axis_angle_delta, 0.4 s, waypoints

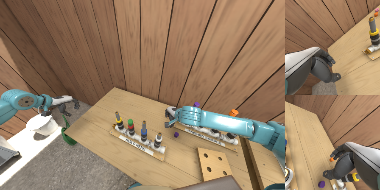R 405 -227 200, 0 0 -100, 100 -9 0, 52, tips 15 13 125, 21 80 125, 4 80 125. L 530 324 257, 2 0 -100, -89 46 -1, 36, tips 15 -21 125, 21 -72 126, 4 -73 126. Base. Camera 122 -14 701, 72 -13 -68, -17 -98 0

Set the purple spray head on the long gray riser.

right position: -1.2 -6.9 -7.0; rotation: -0.01 0.01 -1.00 17.3; gripper: 5.2; thumb: 0.0 0.0 -0.1; index: 0.0 -0.1 0.0; middle: 0.0 0.0 0.0
left position: 0.0 0.0 -0.1; gripper: 3.6; thumb: 0.0 0.0 0.0; index: 0.0 0.0 0.0; middle: 0.0 0.0 0.0
base: 0.0 0.0 0.0
